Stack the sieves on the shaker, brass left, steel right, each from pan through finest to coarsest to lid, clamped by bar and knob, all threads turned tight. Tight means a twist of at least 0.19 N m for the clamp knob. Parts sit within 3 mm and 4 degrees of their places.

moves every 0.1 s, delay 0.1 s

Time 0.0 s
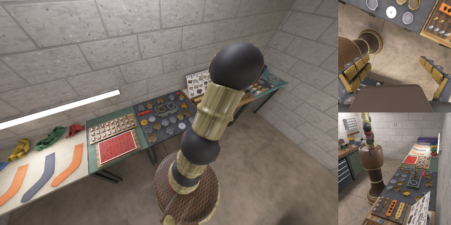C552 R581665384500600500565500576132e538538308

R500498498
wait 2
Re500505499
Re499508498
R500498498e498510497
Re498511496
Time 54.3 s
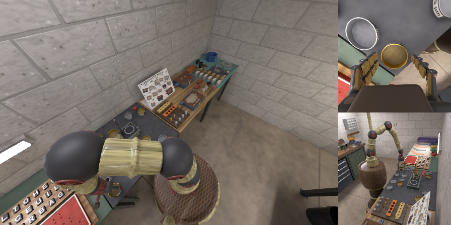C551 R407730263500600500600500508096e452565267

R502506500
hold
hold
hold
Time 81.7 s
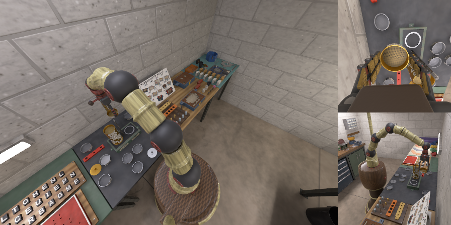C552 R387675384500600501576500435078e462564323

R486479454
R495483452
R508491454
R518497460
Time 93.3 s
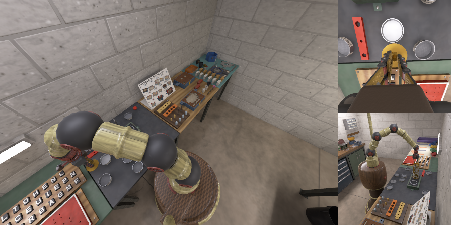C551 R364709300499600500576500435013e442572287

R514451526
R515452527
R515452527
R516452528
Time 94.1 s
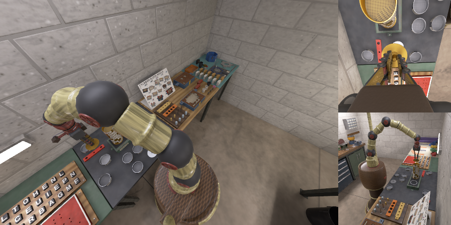C551 R376669323499600500576500435013e464551293

R521472541
R523486543
R523496541
R519502534
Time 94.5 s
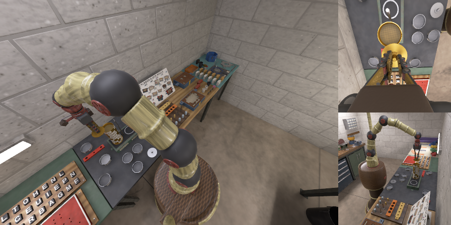C551 R385660340500600499576500435013e471547297

R515503527
R511503518
R508501511
R505500506
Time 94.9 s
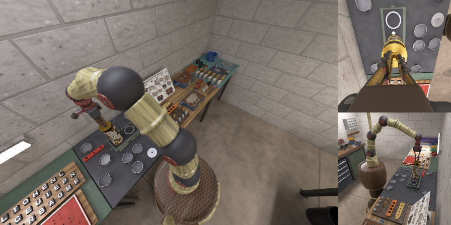C552 R390662350500600500576500435013e472548301

hold
R502498500
hold
R502499500
R501504500
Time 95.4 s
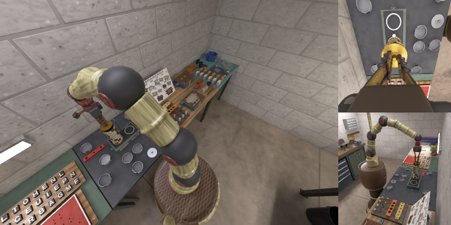C551 R391662351500600500576500435013e473548302

R501508499
R501509499
R502506500
R502504500
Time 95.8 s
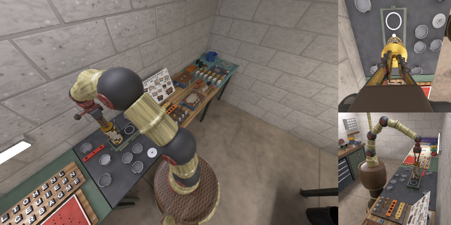C551 R391666351500600500576500435013e472549303

R502503500500500500520
hold
hold
hold
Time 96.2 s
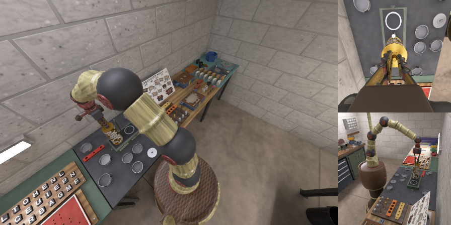C551 R391668351501600500576500435014e471549303

hold
R502499500
hold
hold
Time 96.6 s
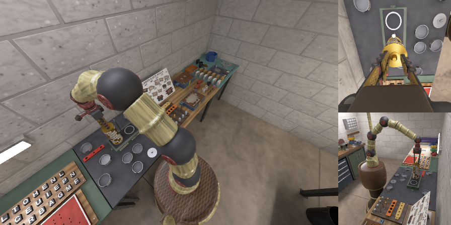C551 R391668351500600500576500435033e471549303

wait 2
R501488500
R501477499500500501540
R498472492500500501540
R495477483500498500540
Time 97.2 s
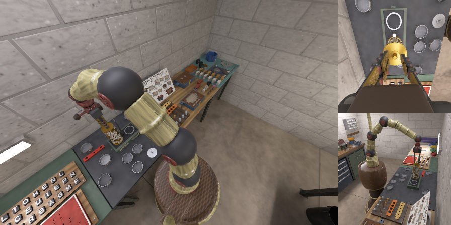C552 R391664351500600500576500435033e473548302

R488491472500491500540
R484506465500482500540
R485517466500468500540
R488520470500457500540
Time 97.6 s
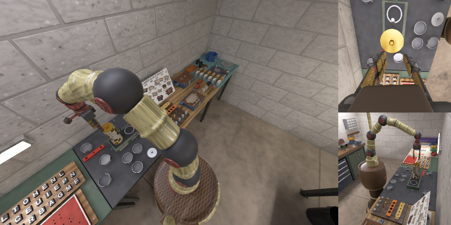C551 R385660340500600501585500447053e471547297

R490521474499452500534
R492522477499450500500
R492523480499450501500
R493525481499450501500
